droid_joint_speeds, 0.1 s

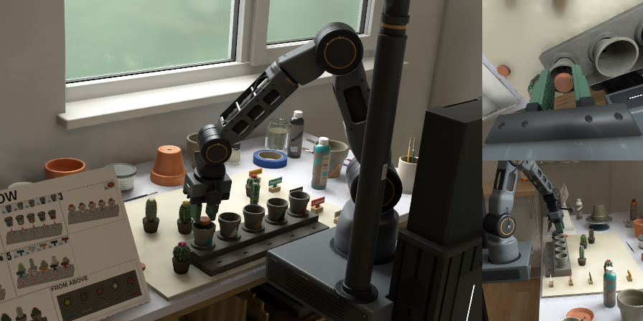R joints -48 14 125 -18 36 76, 339 255 125, 20 -5 -98, -25 -97 0, 29. Torso joints 434. Base. Camera -858 1238 846, 69 -63 -35, -65 -75 7

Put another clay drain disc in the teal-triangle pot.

[-0.01, 0.05, -0.01, -0.02, -0.04, 0.03, 1.00, 0.000, 0.000, 0.000, 0.00]
